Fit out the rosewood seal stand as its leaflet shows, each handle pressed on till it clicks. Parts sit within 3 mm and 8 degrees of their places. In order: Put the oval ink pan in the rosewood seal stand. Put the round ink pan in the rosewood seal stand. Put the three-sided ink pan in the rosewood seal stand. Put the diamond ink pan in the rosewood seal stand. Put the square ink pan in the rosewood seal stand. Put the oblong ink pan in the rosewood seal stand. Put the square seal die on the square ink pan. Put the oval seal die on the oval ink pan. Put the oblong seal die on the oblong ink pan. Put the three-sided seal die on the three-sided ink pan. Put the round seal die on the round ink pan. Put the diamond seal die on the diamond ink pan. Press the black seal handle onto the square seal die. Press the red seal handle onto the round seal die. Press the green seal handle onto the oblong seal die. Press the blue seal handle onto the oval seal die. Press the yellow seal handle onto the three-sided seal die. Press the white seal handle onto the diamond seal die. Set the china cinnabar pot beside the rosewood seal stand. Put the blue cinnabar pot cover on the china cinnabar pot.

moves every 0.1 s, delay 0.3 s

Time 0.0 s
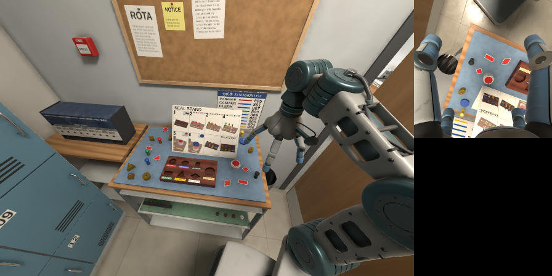C543 R560596334500600500413500549160t500407658i593500658m500593658r407500658e576552267 E530543

hold
B498500503
B493500511
B486500522
B479499533
B473499543
R498500499 B467498550
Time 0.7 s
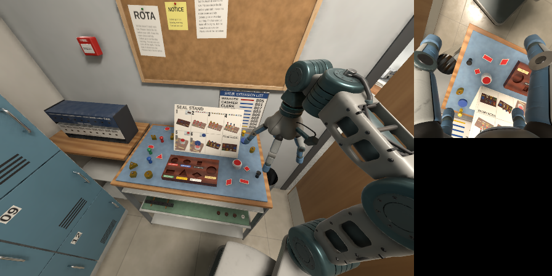C544 R560596334500600500413500549160t500407658i593500658m500593658r407500658e577552267 E530543

B462498557
B458498563
R500499500 B455497569
B452497574
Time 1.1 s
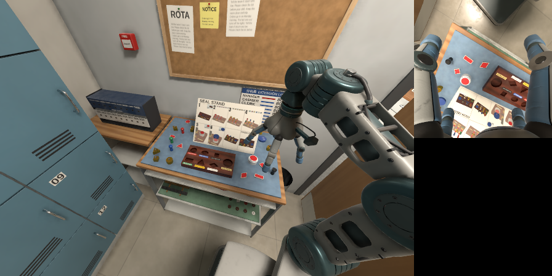C544 R559596334500600500413500549160t500407658i593500658m500593658r407500658e578552268 E530543

B450496575
B450496576
B450496575
B451496572
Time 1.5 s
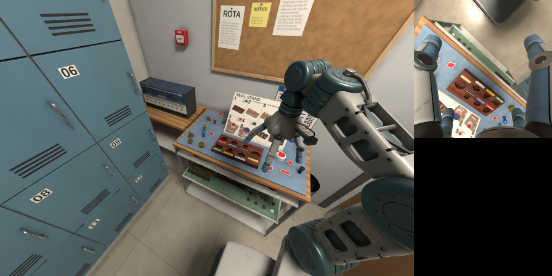C544 R559596334500600500413500549160t500407658i593500658m500593658r407500658e579552268 E530543

B454497569
B457497564
B461497558
B466498551
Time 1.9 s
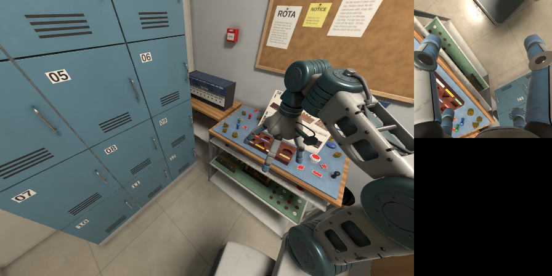C543 R559596334500600500413500549160t500407658i593500658m500593658r407500658e579552269 E530543

B472498541
B478499532
R501500500 B484499523
R502500500 B491499513
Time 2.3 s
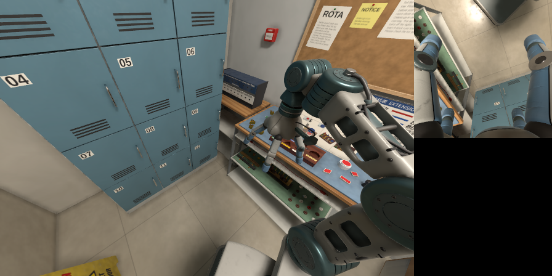C543 R559596334500600500413500549160t500407658i593500658m500593658r407500658e578552268 E530543

B499499507
B508499508
R501501501 B517500518
R500501501 B527500530
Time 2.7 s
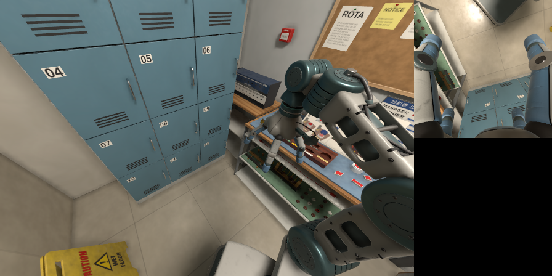C543 R560596334500600500413500549160t500407658i593500658m500593658r407500658e577552267 E530543

B536501539
B543502547
B550502553
R499500501 B557503556
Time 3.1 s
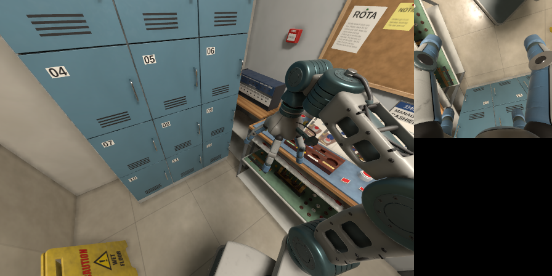C543 R560596334500600500413500549160t500407658i593500658m500593658r407500658e576552265 E530543

B561504561
B564504564
B566504563
R500500500 B567505563
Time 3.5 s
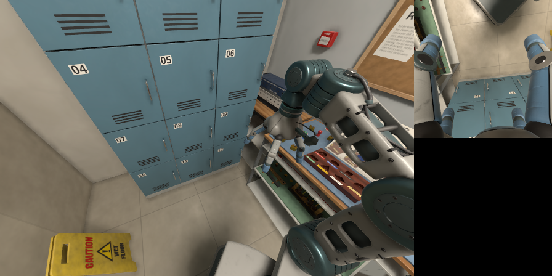C543 R559596334500600500413500549160t500407658i593500658m500593658r407500658e575552263 E530543

B565505563
B562504558
B558504552
B553503548
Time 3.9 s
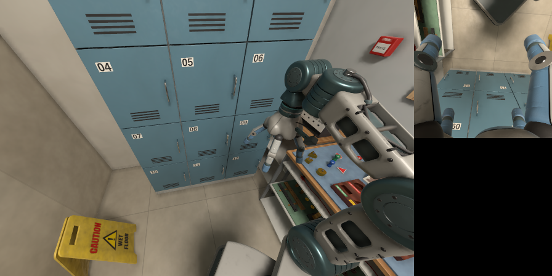C543 R559596334500600500413500549160t500407658i593500658m500593658r407500658e575552263 E530543

B547503541
B539502534
B530502526
R500499499 B520501517
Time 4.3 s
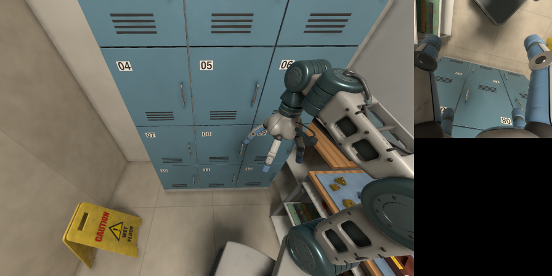C544 R559596334500600500413500549160t500407658i593500658m500593658r407500658e576552264 E530543

R501499499 B510501507
B503501499
B502501493
B505501484
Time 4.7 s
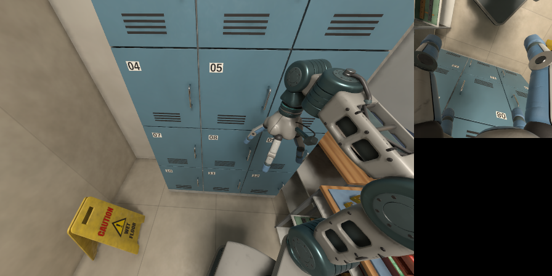C544 R559596334500600500413500549160t500407658i593500658m500593658r407500658e576552266 E530543

B508501475
B511501465
R501500499 B513501457
B515500449
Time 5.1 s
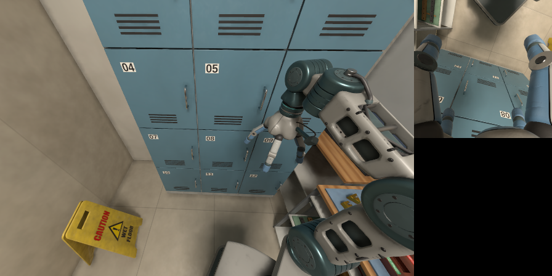C543 R560596334500600500413500549160t500407658i593500658m500593658r407500658e576552267 E530543

B518500441
R501500500 B520500435
B521499428
B523499422
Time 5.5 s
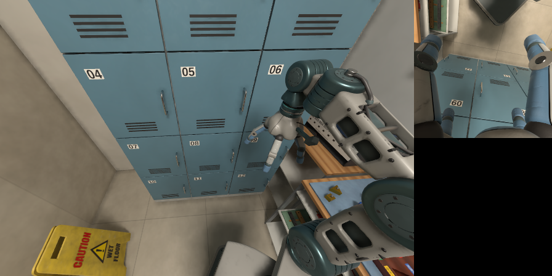C543 R560596334500600500413500549160t500407658i593500658m500593658r407500658e575552267 E530543

B525499418
B526498415
B526498412
B526498413
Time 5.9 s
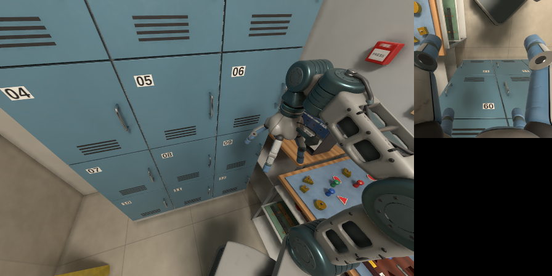C543 R560596334500600500413500549160t500407658i593500658m500593658r407500658e575552267 E530543

B526498413
B526498414
R501500500 B525498416
B524498420
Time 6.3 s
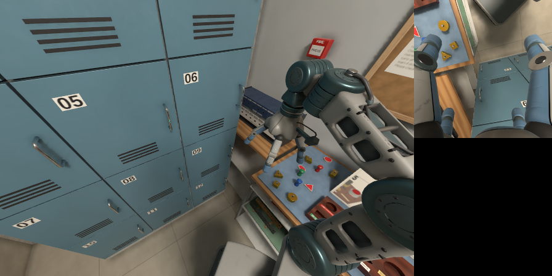C543 R560596334500600500413500549160t500407658i593500658m500593658r407500658e574552267 E530543

B523498425
B522498430
B520498436
B518498444
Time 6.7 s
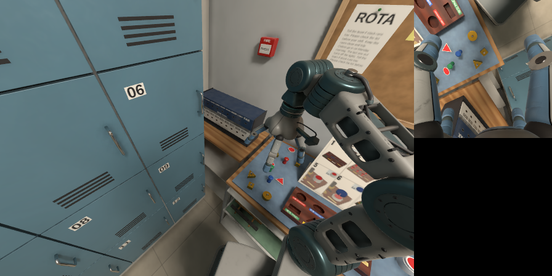C543 R560596334500600500413500549160t500407658i593500658m500593658r407500658e575552267 E530543

B516498452
B513499460
R499500500 B510499469
B508499478
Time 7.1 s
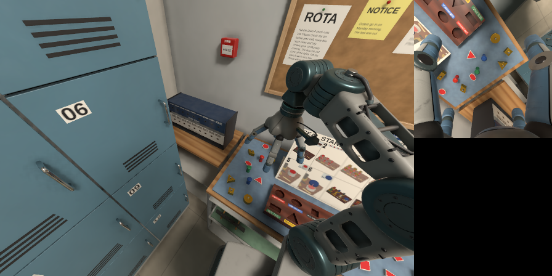C543 R560596334500600500413500549160t500407658i593500658m500593658r407500658e575552267 E530543

B505499486
R499500500
hold
hold
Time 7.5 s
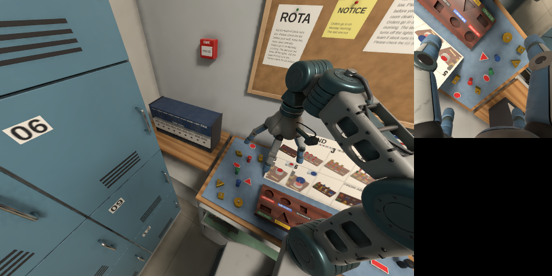C543 R560596334500600500413500549160t500407658i593500658m500593658r407500658e576552267 E530543

hold
hold
hold
B500500500 E494501
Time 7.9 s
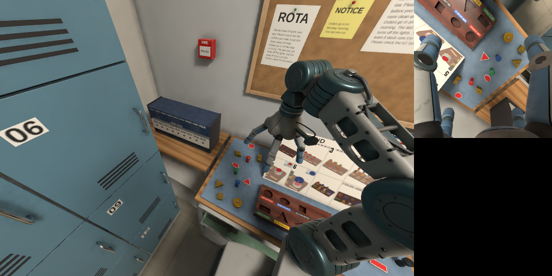C543 R560596334500600500413500549160t500407658i593500658m500593658r407500658e576552267 E530543

E473504
E442509
E409514
E383518
E369521
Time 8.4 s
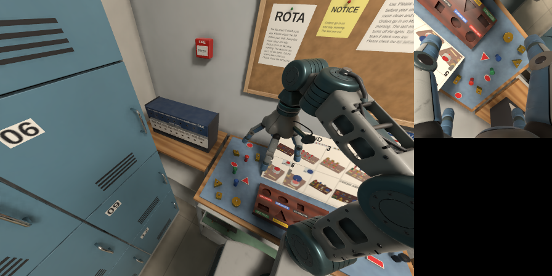C544 R556596336500600500411500546160t500407658i593500658m500593658r407500658e575552270 E528544

E369521
E382519
E409514
E444509
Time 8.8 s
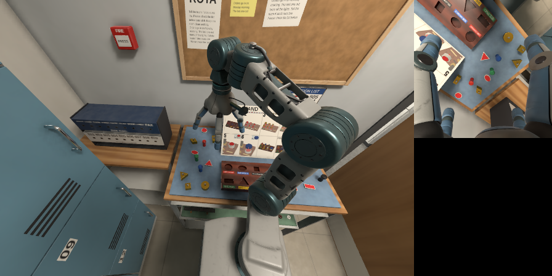C547 R511595350500600500400500509160t500407658i593500658m500593658r407500658e554550295 E506547

hold
hold
hold
hold
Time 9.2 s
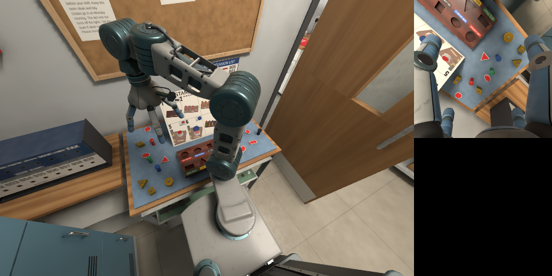C552 R450593340500600500409500459160t500407658i593500658m500593658r407500658e514549314 E476552

hold
hold
R495505501t500504500i496500500m500496500r504500500
R488511502500501500500t500512500i488500500m500488500r512500500
R479521504500502500500
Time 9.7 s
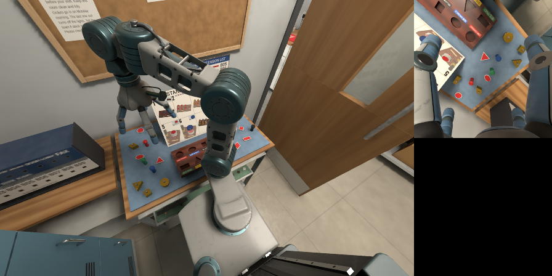C552 R446593338500600500410500456160t500407658i593500658m500593658r407500658e511548314 E474552

R471529506500503500500t500511500i489500500m500489500r511500500
R467534507500504500500t500511499i490500499m500490499r510500499
R465537507500504500500t500511500i489500500m500489500r511500500
R465540507500504501500t500511500i489500500m500489500r511500500
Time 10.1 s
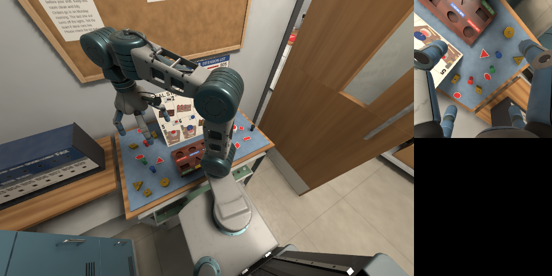C552 R440600340500600500409500457145t500418658i583500658m500583658r417500658e507548315 E474552

R465541507500505501500t500512500i489500500m500489500r511500500
R467542507501505501500t500512500i489500500m500489500r511500500
R469543506501505501500t500511500i489500500m500489500r511500500
R472545506501505501500t500512500i489500500m500489500r511500500
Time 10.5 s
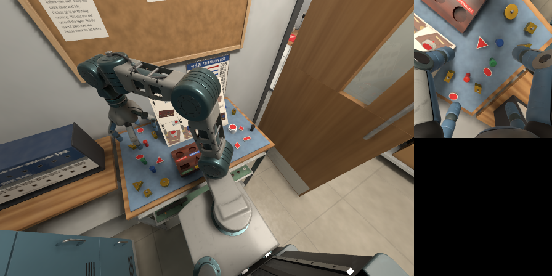C552 R425616342501600499407501463120t500431658i571500658m500571658r429500658e494550319 E474552

R474547506500506501500t500512500i488500500m500488500r512500500
R478548504500506501500t500512500i488500500m500488500r512500500
R483548504501506501500t500512500i488500500m500488500r512500500
R489542502501506501500t500512500i488500500m500488500r512500500
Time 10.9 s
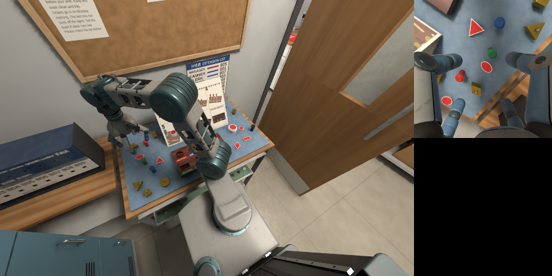C552 R412635345501600500404501470093t500446658i558500658m500558658r442500658e480555322 E474552

R494533501500505501500t500511500i487500500m500487500r513500500
R499518500500503501500t500506500i488500500m500488500r512500500
Rt500503500i494500500m500494500r506500500
Rt500502499i497500499m500497499r503500499
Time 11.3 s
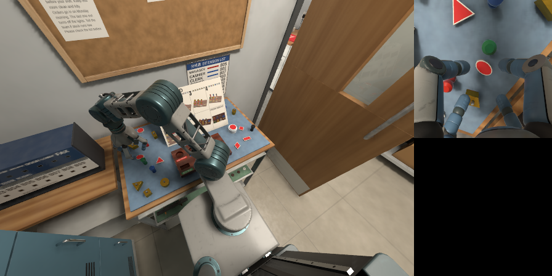C552 R406654346501600500402501479064t500461658i544500658m500544658r456500658e469561324 E474552

R500500500t500501500i498500500m500498500r502500500
R500502500t500505500i494500500m500494500r506500500
R500512499500498500500i495500500m500495500r505500500
R500523499500496500500t500505500i494500500m500494500r506500500
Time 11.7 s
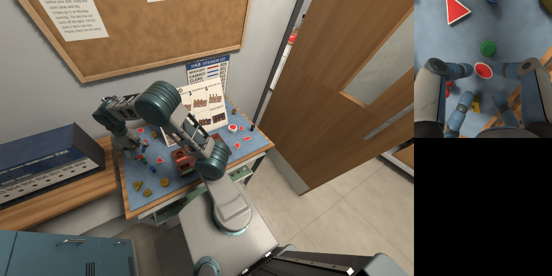C552 R405657346500600500402500481051t500466657i536500658m500536658r464500658e467562325 E474552

R500525499t500505500i494500500m500494500r506500500
R501519500t500505500i495500500m500495500r505500500
R501510500t500505500i495500500m500495500r505500500
Rt500505500i494500500m500494500r506500500
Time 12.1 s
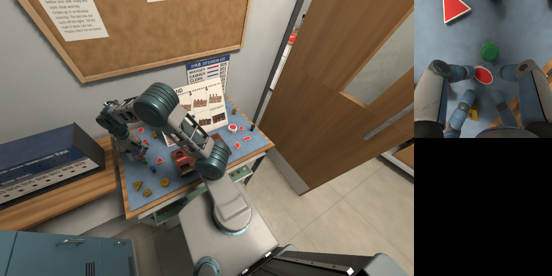C552 R405664346501600500403501477040t500471657i530500658m500530658r470500658e466564325 E474552

Rt500505500m500499500
Rt500506500i495500500r505500500
Rt500507499i494500500r506500500
Rt500507499i494500500r506500500
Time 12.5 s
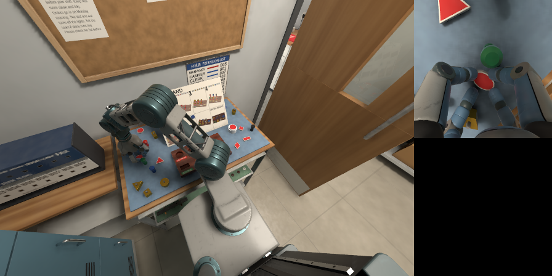C552 R405667346500600500403500477033t500475658i524500658m500527658r476500658e464565326 E474552

Rt500508499i500500499r506500500
R498503499500500501500t500508499r506500500
Rt500509498r500500499
Rt500510498
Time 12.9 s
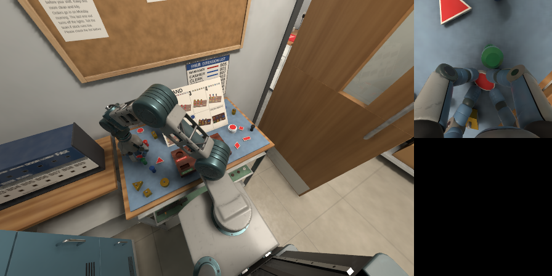C552 R406667346501600500403501477032t500477659i520500659m500529659r482500658e464565326 E474552

Rt500510498
R497504499t500510498
Rt500511497
R496505499t500512497
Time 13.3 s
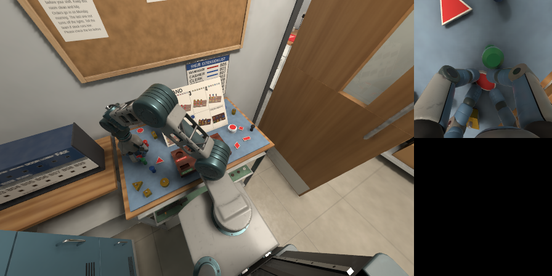C552 R406666346501600500402501478029t500480660i521500657m500529659r483500657e464565326 E474552

Rt500512497
Rt500507497i497500499m500495498r503500499
R496504499t500511494i490500496m500487495r510500496
R496492499t500515491i484500493m500480492r516500492
R499477499t500517490i485500492m500479490r515500491
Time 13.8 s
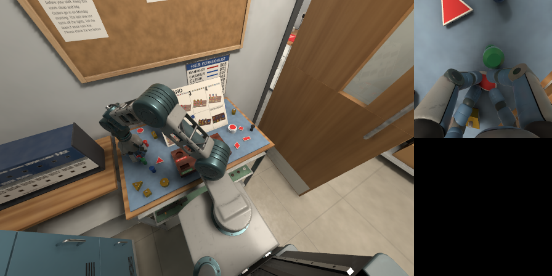C552 R406666346501600500402501478023t500485660i521500657m500528658r483500657e464565326 E474552

R509463501500499501500m500478490r510500494
R518459502500498500500i495500497r506500496
R531472505500497500500t500515492
R542487507500496500500
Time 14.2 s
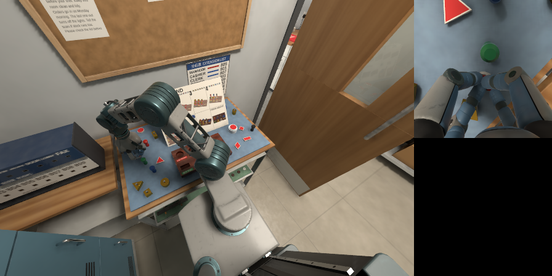C552 R406660346500600500403500477024t500486659i509500652m500529659r494500652e467563325 E474552

R549496508499496499500
R552499507499495499500
R552500507500495499500
R553500507500495499500e544493499
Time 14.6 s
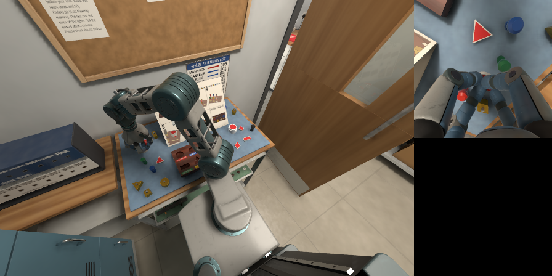C552 R421650348499600501404499472024t500486658i509500652m500529659r494500652e480556324 E474552

R552500507500495500500e544494499
R553500507499494500500
R553500507499494499500
R553501507500495499500
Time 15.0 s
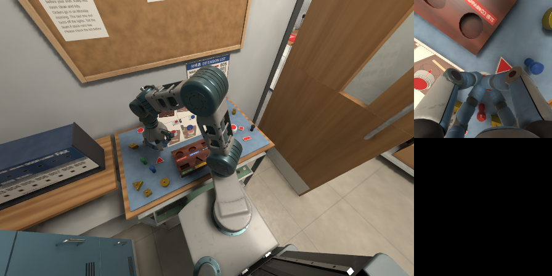C552 R443650351500600501406500465024t500486658i509500652m500529659r494500652e499551324 E474552

R552504508500495499500
R549509507500496499500
R536517505500497499500
R521520503500498500500
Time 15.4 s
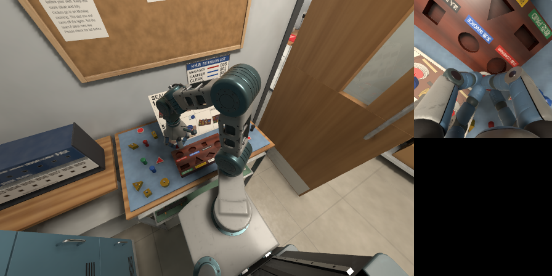C552 R466650355499600500409500457024t500486658i509500652m500529659r494500652e517549321 E474552

R509514502
hold
hold
hold
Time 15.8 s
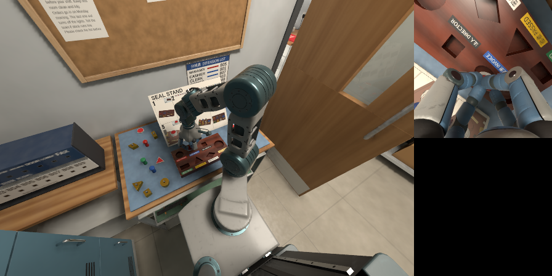C552 R479657357499600500411500454024t500486658i509500652m500529659r494500652e525549320 E474552

R501503500500504499500
R502506500500507499500
R502508500500506500500
R501507500
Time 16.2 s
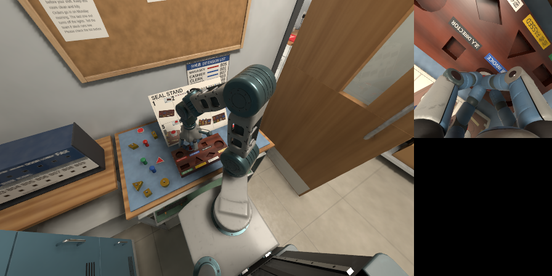C552 R480657357500600500411500454024t500486658i509500652m500529659r494500652e525549320 E474552

R500505500
hold
hold
Rt500515492m500478490
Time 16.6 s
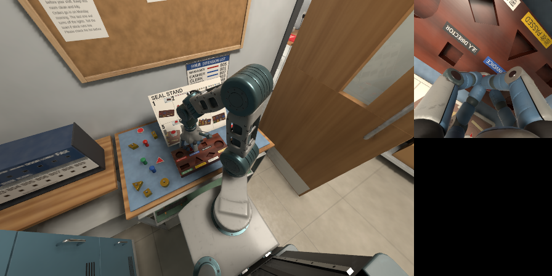C552 R480661357500600500408500460024t500486659i509500652m500529659r494500652e523549321 E474552

R500501500t500507495i502500500m500484493r498500500
Rt500492498i514500504m500495497r484500504
R498498500t500482499i523500505m500503498r475500505
R490493499500501500500t500482499i521500505m500505499r477500505
R479487499500503500500m500507501
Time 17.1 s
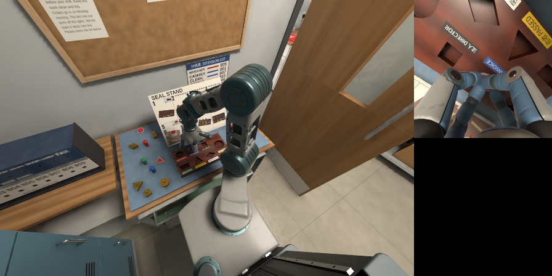C552 R480661357500600500408500460024t500485658i510500652m500528658r492500652e523549322 E474552

R464485499500506500500t500495500m500504501
R453486498500508500500
R447488498500509500500
R445490499500509500500t500501500r499500500
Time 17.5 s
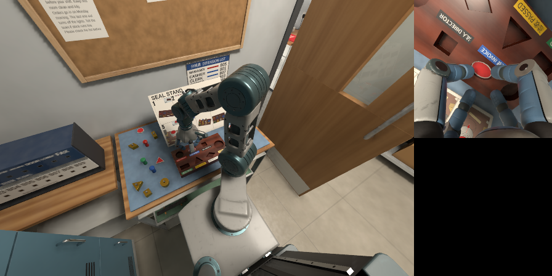C552 R474657356500600500407500463046t500467657i531500657m500532657r469500657e522549321 E474552

R445491501500509501500
R445492502501509501500
R446494504501510501500
R446496507500510501500
